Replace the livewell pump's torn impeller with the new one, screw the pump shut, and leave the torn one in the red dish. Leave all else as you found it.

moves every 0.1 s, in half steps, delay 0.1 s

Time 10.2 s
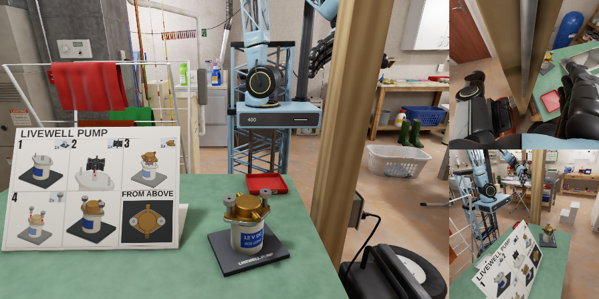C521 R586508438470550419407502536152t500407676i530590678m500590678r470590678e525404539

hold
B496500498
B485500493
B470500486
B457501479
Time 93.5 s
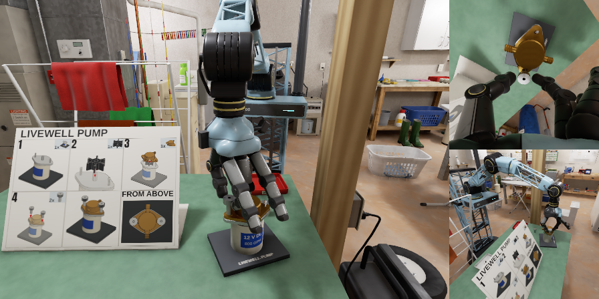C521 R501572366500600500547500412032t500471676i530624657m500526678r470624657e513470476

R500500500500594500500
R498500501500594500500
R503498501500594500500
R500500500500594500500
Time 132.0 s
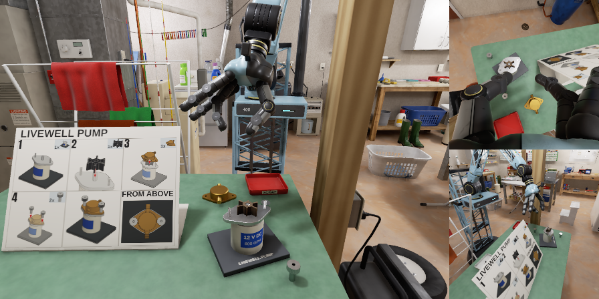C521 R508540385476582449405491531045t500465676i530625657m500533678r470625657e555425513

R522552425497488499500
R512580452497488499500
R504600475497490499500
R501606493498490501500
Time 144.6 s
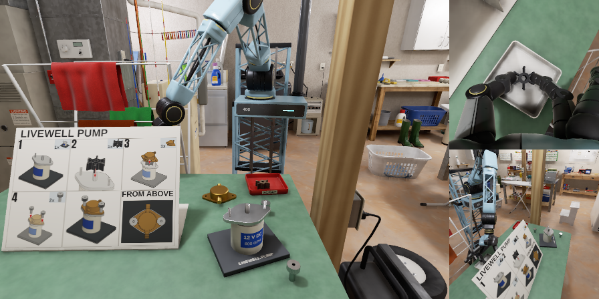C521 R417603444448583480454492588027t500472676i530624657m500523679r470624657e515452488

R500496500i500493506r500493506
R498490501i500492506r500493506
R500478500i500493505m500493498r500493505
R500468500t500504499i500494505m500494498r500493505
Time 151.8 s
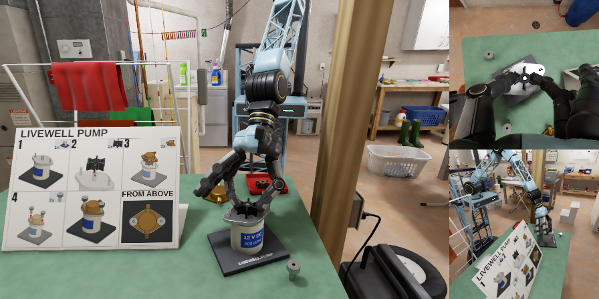C521 R512579371481583448403491521029t500472676i530610668m500525679r470610668e557446489

Rt500497500m500502500
Rt500493500i500503498m500507500r500503498
Rt500489500i500508494m500512499r500508494
Rt500489500i500511492r500511492
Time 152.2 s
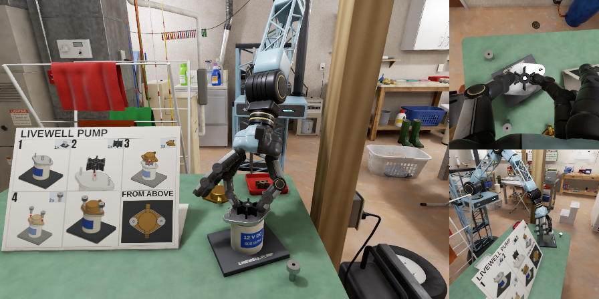C521 R512579371481583448403491521041t500467676i530613666m500531679r470613666e557446489

Rt500490499i500510493m500504499r500510493
Ri500507495m500499500r500506495
Rt500501500i500503497r500503498
Rt500505500i500501499r500503497
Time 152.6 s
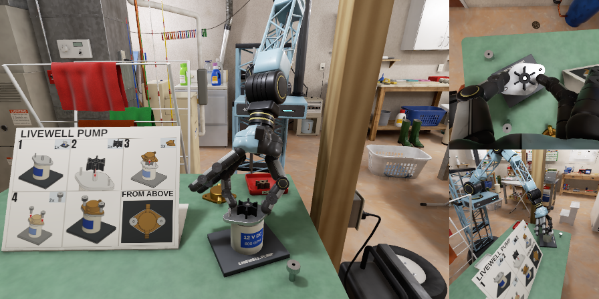C521 R512579371481583448403491521053t500458675i530623658m500534678r470622660e557446489

Rt500506501i500502498r500503497
Ri500505496
hold
R500484500t500502500i500502498
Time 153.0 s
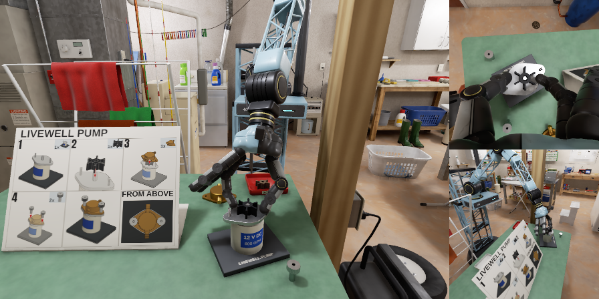C521 R512579371481583448403491521048t500463676i530624658m500534678r470624657e557446489

R500462500t500501500m500501500
R501436502500502500500t500497500m500504500
R501420502500506500500t500493500m500508500
R499402503500508500500t500489500m500510500
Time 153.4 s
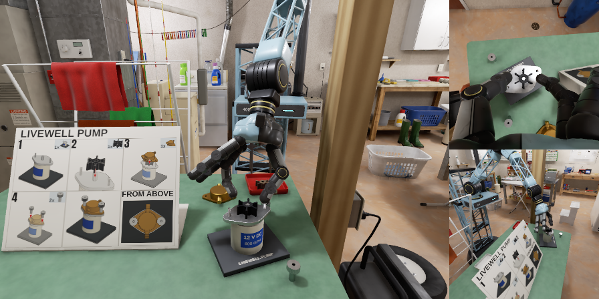C521 R512568371480583448403491523053t500461676i530625657m500537678r470625657e562442494

R500394504500508500500t500488500m500511500
R495394519500510500500
R488408539500512500500
R479434569500512500500
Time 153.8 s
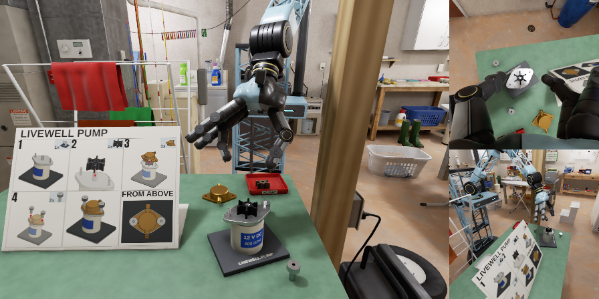C521 R511547375477583449405492529074t500451676i530625657m500547678r470625657e569434503

R471462592500512500500
R467484605502510499500
R467496608502510499500
R466504611501510502500
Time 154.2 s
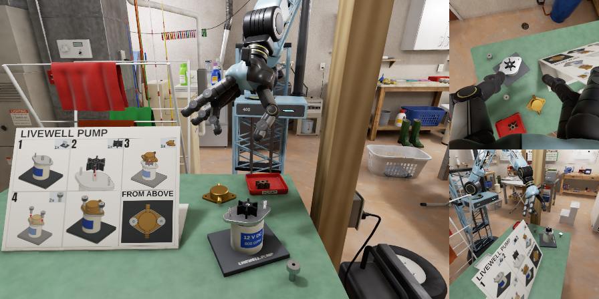C521 R505542395474583450407492536075t500450676i530625657m500548678r470625657e568424517

R467510613501510502500
R470522606500510500500
R471538599502512499500
R473560582502512499500
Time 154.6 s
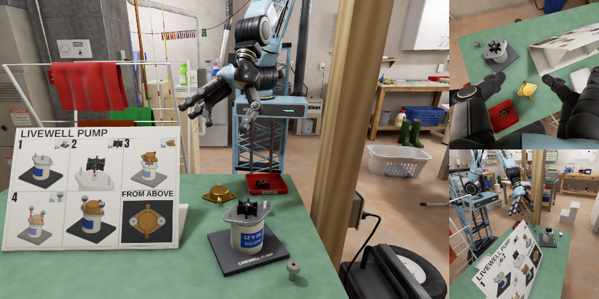C521 R499545414471582451409493541075t500450676i530625657m500548678r470625657e566418527

R481578564502512499500
R487592542500512500500
R493602525501510502500
R497608511501510502500
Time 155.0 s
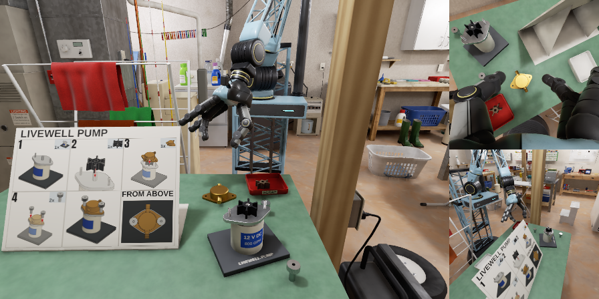C521 R495563426467582454413492550075t500450676i530625657m500548678r470625657e559419523

R499612503500510500500
R500610500499508498500
R500606500499508498500
R501590502499506498500
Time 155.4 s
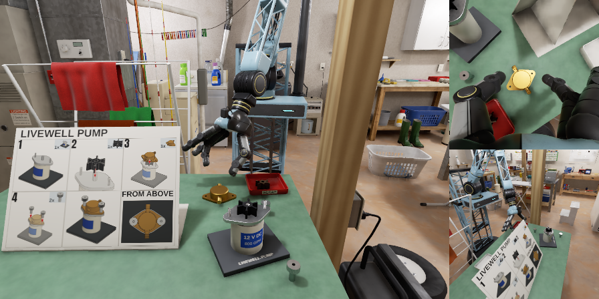C521 R495583427464582456416493554075t500450676i530625657m500548678r470625657e553426511

R503568501500504500500
R500540500
R500518500
hold
